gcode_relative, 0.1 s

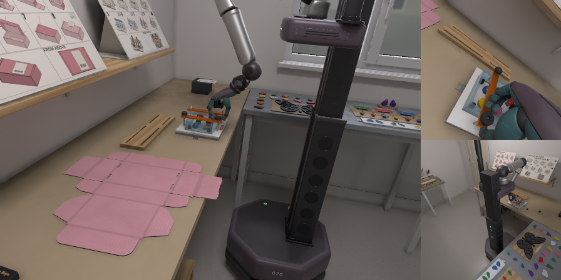R 358 108 866, 0 0 -100, 99 -12 0, 34, tips 15 22 124, 24 71 126, 6 71 125, -10 40 66, -22 39 59. Base. Camera 188 1274 1294, 15 -90 -42, -98 -20 7

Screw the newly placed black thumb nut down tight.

G91 G1 X-0.4 Y0.6 Z0.5 A-0.1 B-0.1 C0.3 S34.3
